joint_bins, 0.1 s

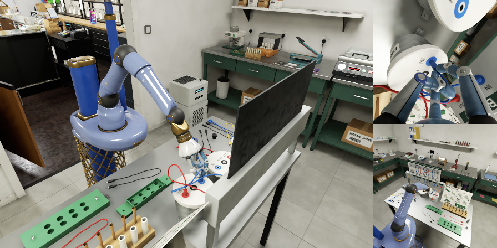R joints 3 35 5 96 -15 15 17, 691 -6 146, 57 -3 -82, 82 -6 57, 18, tips 0 28 100, 9 7 143, -9 6 144. Torso joints 581. Base. Camera 1102 -564 794, -57 64 -51, 75 67 2

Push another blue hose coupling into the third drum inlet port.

129 127 129 126 128 130 127 5 128 128 128 128 129 128 128 129 128 128 128 128 128
